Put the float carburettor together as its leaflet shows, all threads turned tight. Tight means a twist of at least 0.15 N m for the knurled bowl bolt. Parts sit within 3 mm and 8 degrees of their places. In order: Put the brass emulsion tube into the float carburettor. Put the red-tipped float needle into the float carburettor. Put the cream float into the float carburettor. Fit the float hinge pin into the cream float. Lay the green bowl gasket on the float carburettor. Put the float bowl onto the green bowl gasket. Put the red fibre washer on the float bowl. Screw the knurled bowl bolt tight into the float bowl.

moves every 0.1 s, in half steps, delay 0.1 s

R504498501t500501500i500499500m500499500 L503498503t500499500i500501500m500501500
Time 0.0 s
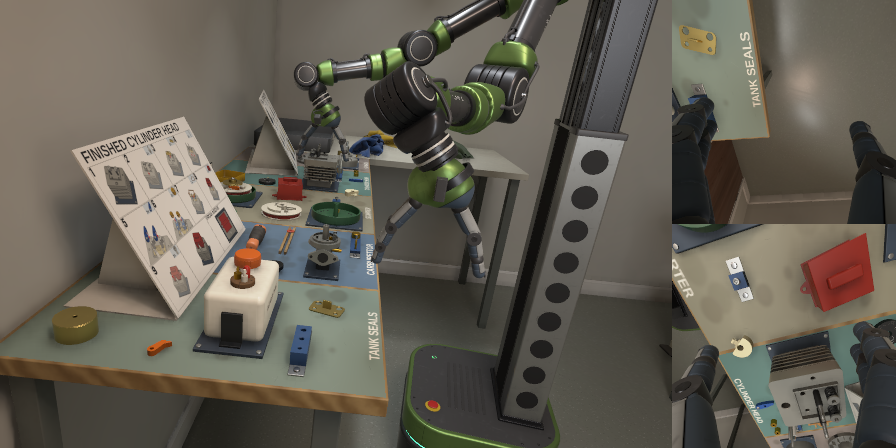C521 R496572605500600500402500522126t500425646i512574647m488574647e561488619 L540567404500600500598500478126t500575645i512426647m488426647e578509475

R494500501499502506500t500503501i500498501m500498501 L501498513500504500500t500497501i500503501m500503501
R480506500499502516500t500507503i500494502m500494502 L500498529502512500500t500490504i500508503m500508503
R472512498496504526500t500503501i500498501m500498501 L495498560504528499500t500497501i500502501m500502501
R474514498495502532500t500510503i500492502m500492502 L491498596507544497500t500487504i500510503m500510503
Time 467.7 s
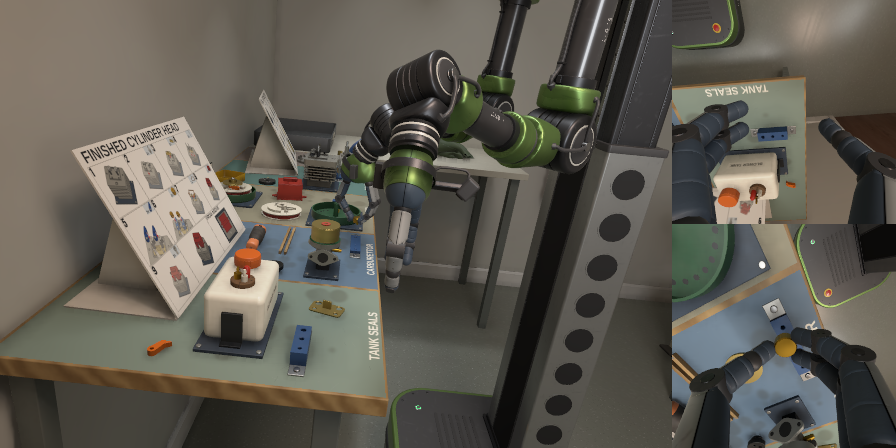C521 R521590514506600498592493461014t500484645i512515646m488514646e603525560 L525562386500600500478500403068t500543645i512458647m488458647e599525450

R502466501
R501438498498498499500
R499414493498496499500m500497499
R492402477500486500500
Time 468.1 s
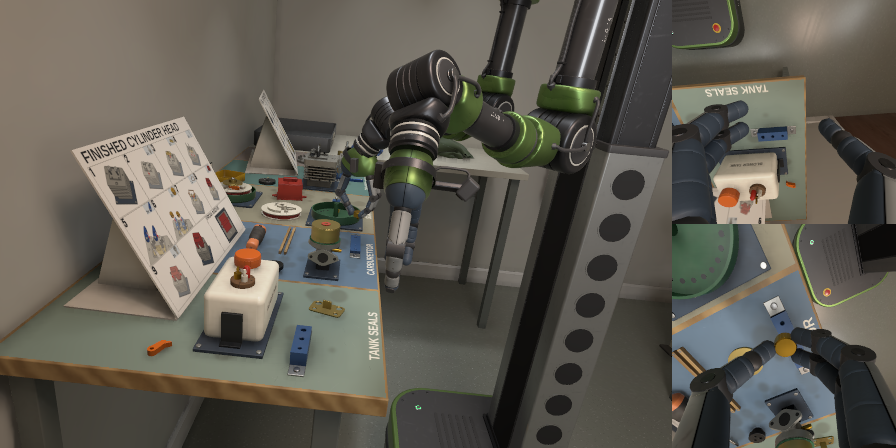C521 R521584514506600497592493461014t500484645i512515646m488514647e604525560 L525562386500600500478500403068t500543645i512458647m488458647e599525450

R485402457500476500500
R474420431500460500500
R463442410500446500500
R457466392499436502500
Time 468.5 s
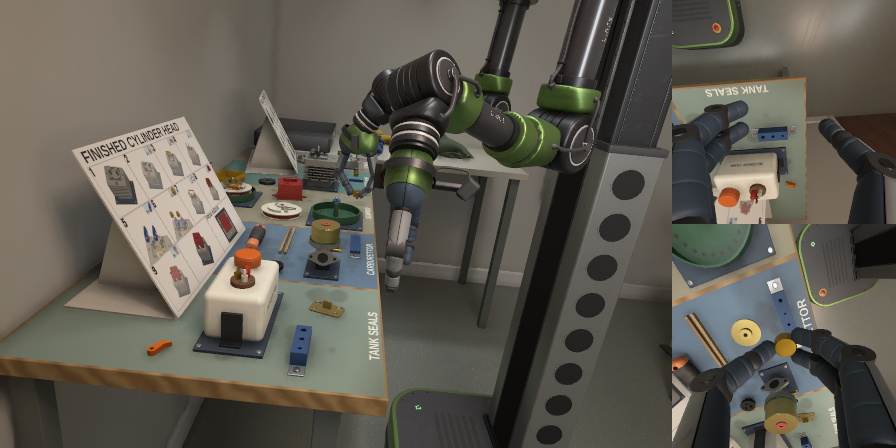C521 R518570507507600498596493474014t500484645i512515646m488514646e600525557 L525562386500600499478500403068t500543645i512458647m488458647e599525450

R452480384497432501500
R451488379497430501500
R451492379497430501500
R453492382497432501500
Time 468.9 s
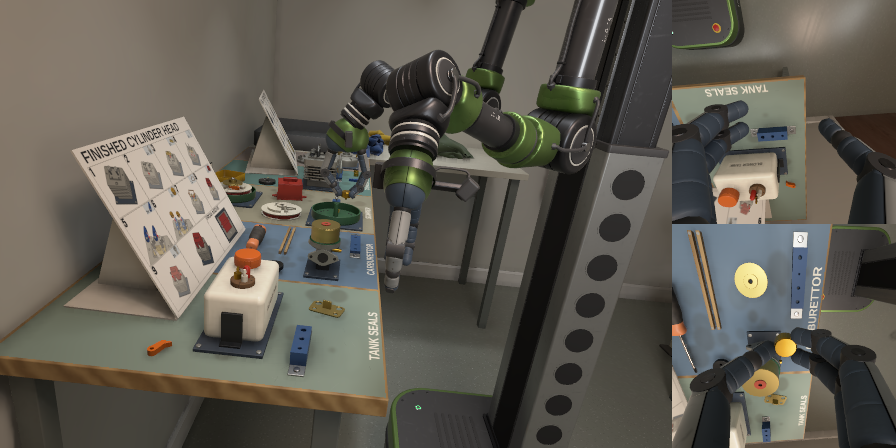C521 R511567490507600500599493510014t500484645i512515646m488514646e591523548 L525562386500600500478500403068t500543645i512458647m488458647e599525450

R456494390497436501500
R464494408497448501500
R474496431497462501500
R486496460497476501500
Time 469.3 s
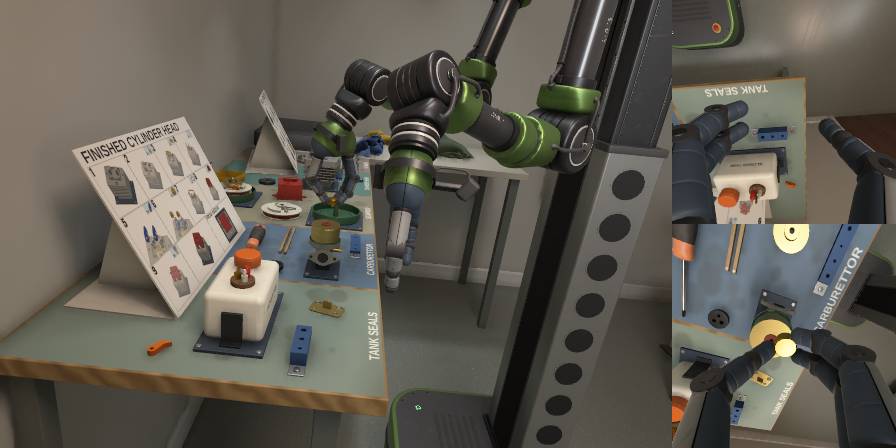C521 R504567473507600502591493541014t500484645i512515646m488514646e581518538 L525562386500600500478500403068t500543645i512458647m488458647e599525450

hold
hold
hold
hold
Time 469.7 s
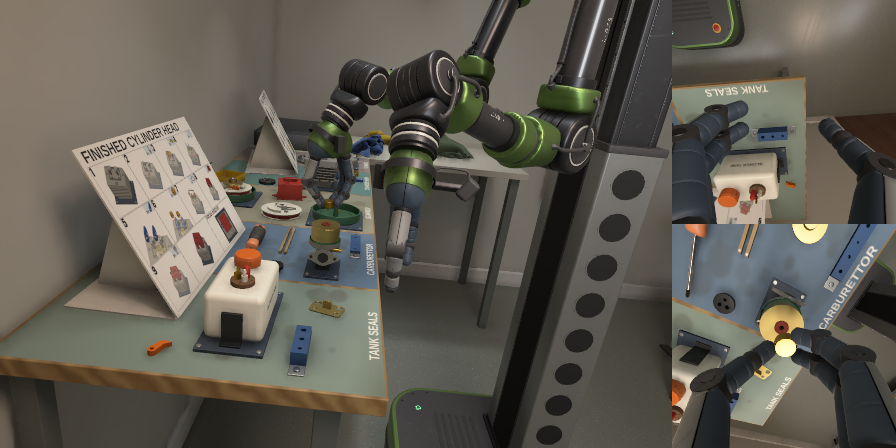C521 R502567469506600502587494548014t500484645i512515646m488514646e578516535 L525562386500600500478500403068t500543645i512458647m488458647e599525450

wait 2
R501506503
R501516503
R501528503497502501500
R501536503
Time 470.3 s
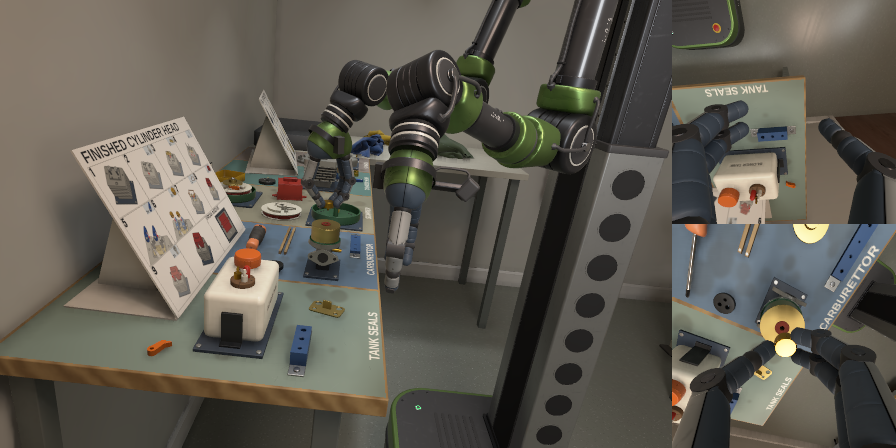C521 R502567469506600502587494548014t500484645i512515646m488514646e578516535 L525562386500600500478500403068t500543645i512458647m488458647e599525450

R501534503
R499524502
R501514503
hold
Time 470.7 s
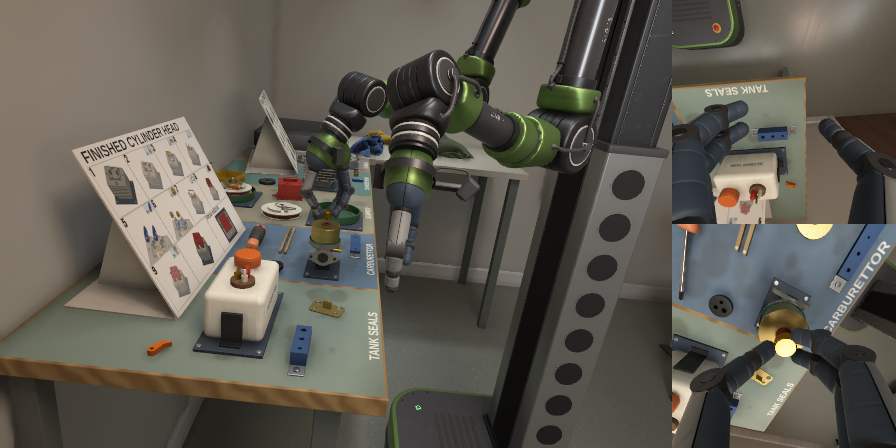C521 R502573469506600501588494548014t500484645i512515646m488514646e578517536 L525562386500600500478500403068t500543645i512458647m488458647e599525450

hold
hold
R502498501
hold
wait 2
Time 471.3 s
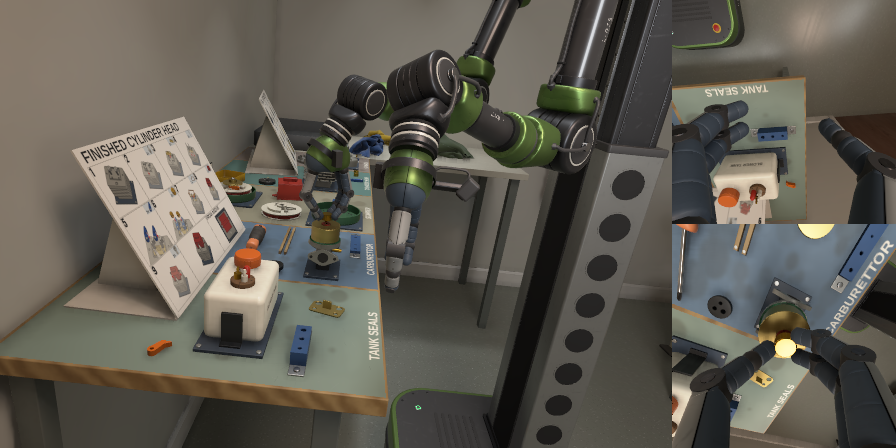C521 R502574469506600501588495548014t500484645i512515646m488514646e578517536 L525562386500600500478500403068t500543645i512458647m488458647e599525450

R502500501
R502502501
R501506503
R503506503
R503506503
R503506503
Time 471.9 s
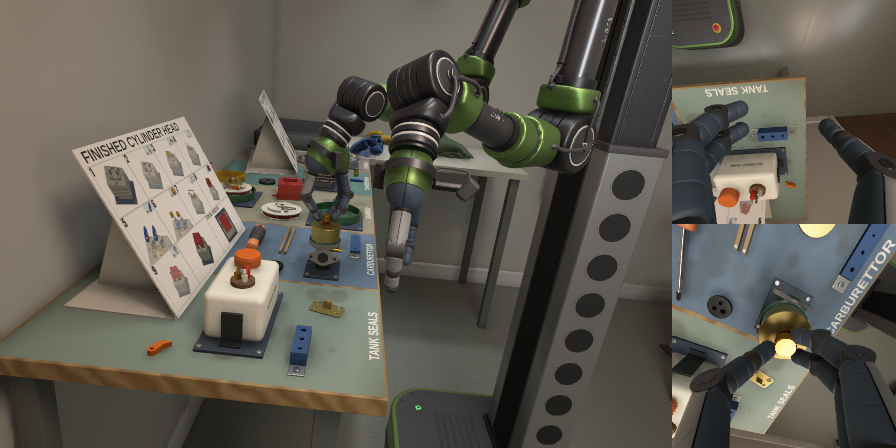C521 R502574469506600501588495548014t500484645i512515646m488514646e578517536 L525562386500600500478500403068t500543645i512458647m488458647e599525450

hold
hold
R502500501
hold
hold
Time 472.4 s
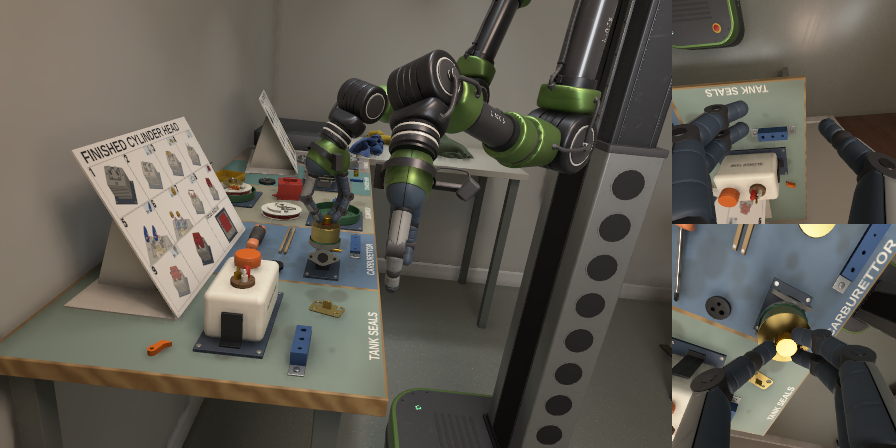C521 R502575469506600501588495548013t500485645i512516647m488514646e578517536 L525562386500600500478500403068t500543645i512458647m488458647e599525450

R501498503498546499500t500506498i500493498m500495498
R501498503501592498500t500509496i500491497m500493497
R500500504503632497500
R500500504505650498500
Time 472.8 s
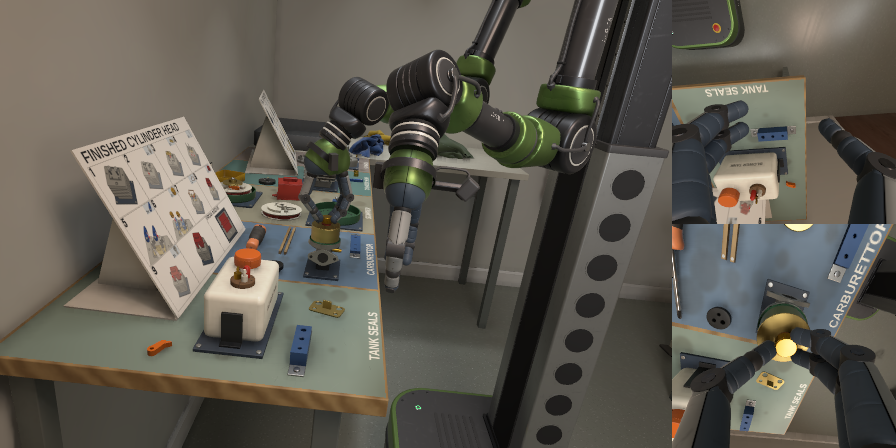C521 R502575469507600499597493524012t500485644i512515646m488513646e578516535 L525562386500600500478500403068t500543645i512458647m488458647e599525450

R500500504505656498500t500510497i500491497m500493498
R503500503504658500500t500511496i500490496m500492497
R503500503502660501500
R505500504502660501500
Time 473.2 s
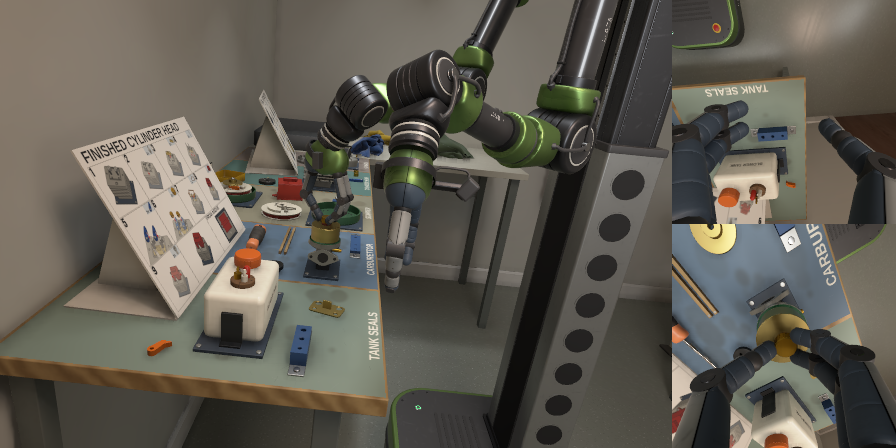C521 R502575470507600495584492446012t500485644i512514646m488512646e573511527 L525562386500600500478500403068t500543645i512458647m488458647e599525450

R506500502502660501500
R506500502503658499500
R506498500503658499500
R504498500501658496500
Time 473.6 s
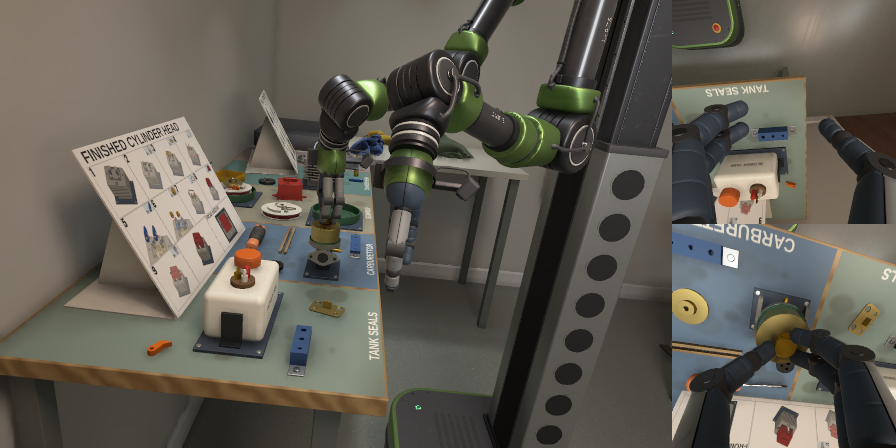C521 R502576470501600492516492402011t500485644i512514646m488512646e565503519 L525562386500600499478499403068t500543645i512458647m488458647e599525450

R505498498501658496500
R505500498501660496500i500492497m500495498
R505500498501660498500
R505500498499660497500
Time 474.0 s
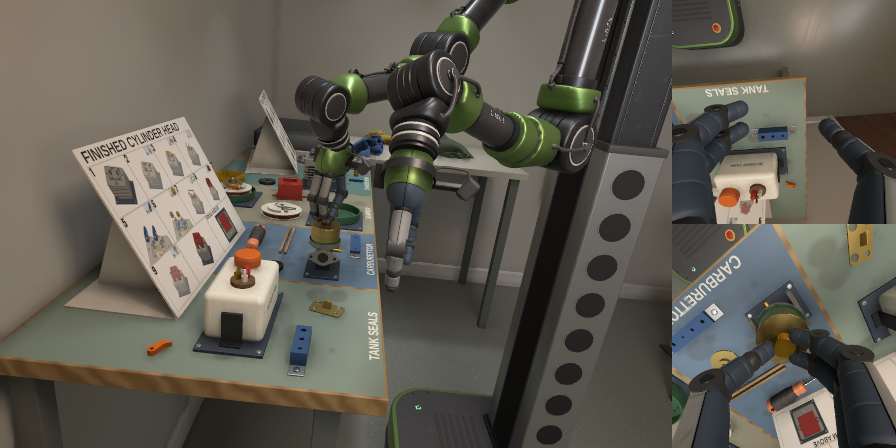C521 R502576470495600495438492422012t500484644i512513646m488511645e556495515 L525562386500600499478499403068t500543645i512458647m488458647e599525450

R504500495499660497500
R502500494496658499500
R502500494496658499500
R500498494496660499500
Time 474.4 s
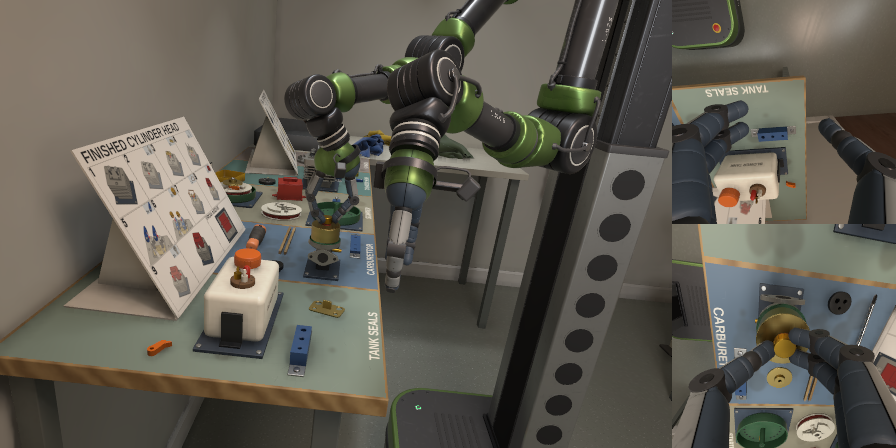C521 R503576470492600501401492493012t500484644i512513646m488512645e555497520 L525562386500600500478500403068t500543645i512458647m488458647e599525450

R500498494496660499500
R498498495496660499500
R498498495496660500500
R497500497496660500500
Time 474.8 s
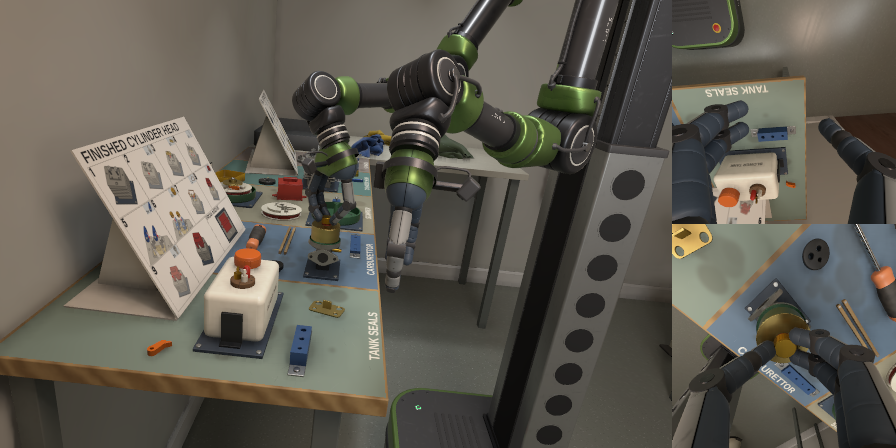C521 R503576470495600507428492569012t500484644i512513646m488512646e561505528 L525562386500600500478500403068t500543645i512458647m488458647e599525450

R495500496495660502500
R494498498495660502500
R496498500494660500500
R496496500492652499500
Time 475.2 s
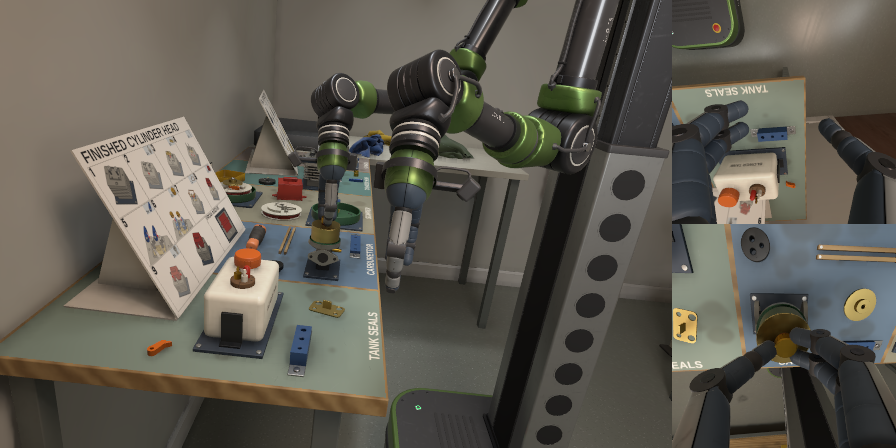C521 R503576469501600509504491600012t500485644i512514646m488513646e570513534 L525562385500600500478500403068t500543645i512458647m488458647e599525450

R497496501491612501500
R497496501493566501500
hold
Ri500489496m500492497
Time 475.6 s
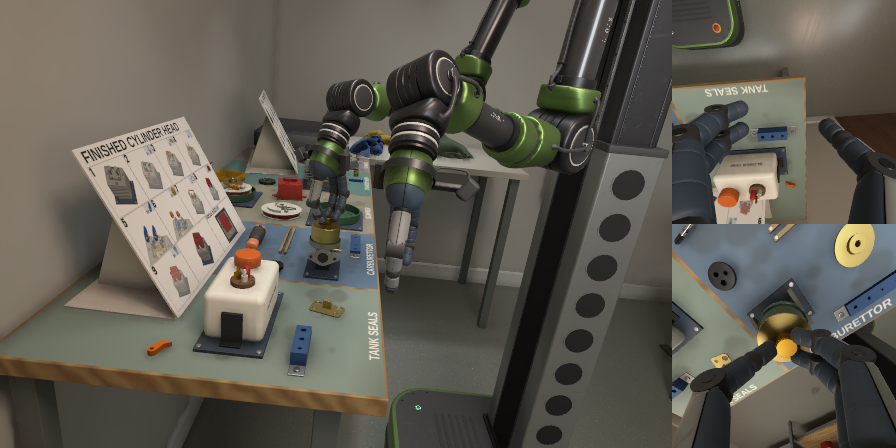C521 R502576469506600503558494581012t500485644i512515646m488513646e576516537 L525562386500600500478500403068t500543645i512458647m488458647e599525450

R500496500
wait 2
Rt500508497i500492497m500494498
Rt500503499i500497499m500498499
Rt500499500i500501500m500501500
Rt500498500i500502500m500502500
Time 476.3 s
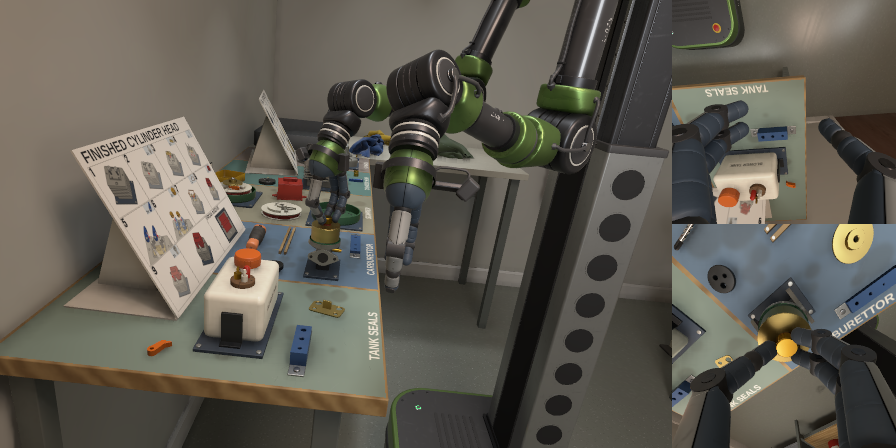C521 R502575469506600503560495580014t500485644i512516646m488514646e576516537 L525562386500600500478500403068t500543645i512458647m488458647e599525450

Rt500497500i500502500m500502500
hold
Rt500499500
hold
R503498503502492501500m500500499
R503500503504454501500i500500499
R504502501506408502500
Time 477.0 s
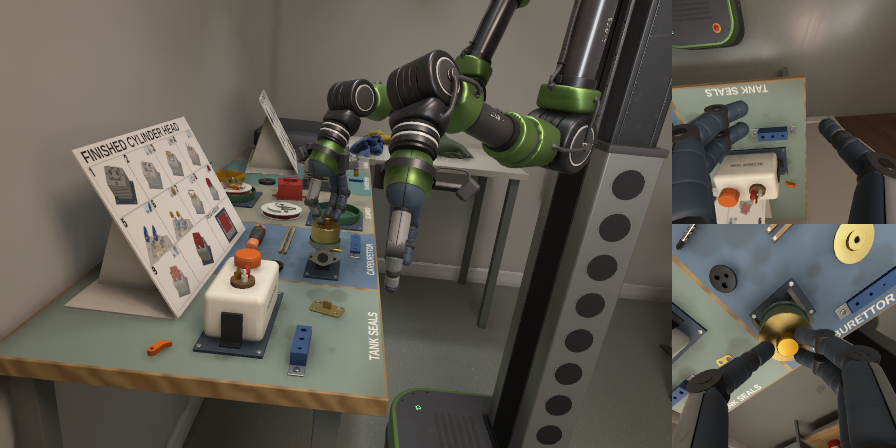C521 R502575469505600503559495580019t500482644i512518647m488517646e576516537 L525562386500600500478500403068t500543645i512458647m488458647e599525450

R504502501505372504500
R504500500501352503500i500501500m500501500
R504498500497346501500
R504498500497342501500
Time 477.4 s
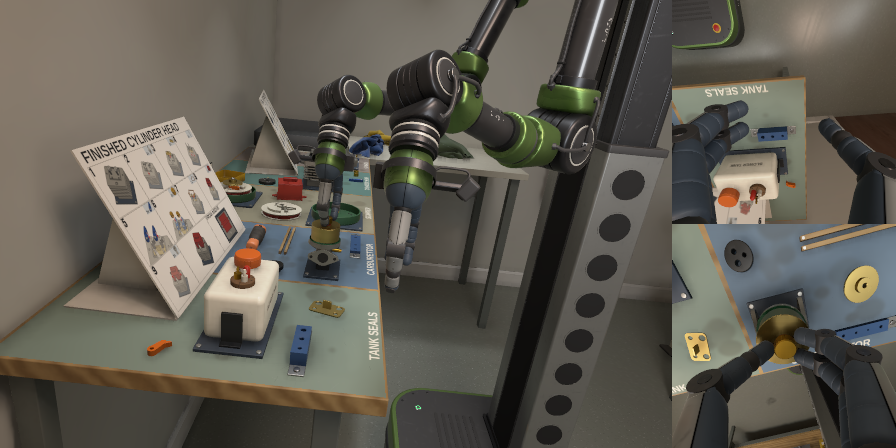C521 R502576469502600508519492598018t500482644i512518646m488517646e572514535 L525562386500600500478500403068t500543645i512458647m488458647e599525450

R504498501496342499500
R504498501498340499500
R504496501498342499500
R506496502499342497500
